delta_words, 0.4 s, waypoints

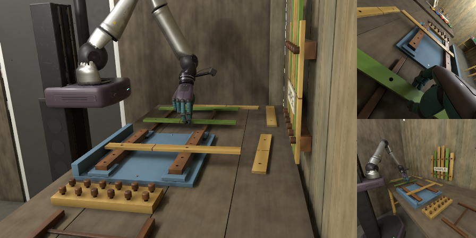R 21 330 1229, 0 100 0, -26 0 -97, 30, tips 15 23 124, 24 68 125, 6 68 125, -10 40 61, -21 40 55. Base. Camera 362, -1 26 97, 100 5 0

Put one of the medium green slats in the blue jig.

R left 5 up 43 near 23 close 15t503531490i498484495m500485494r500501497l500500498 B500500500
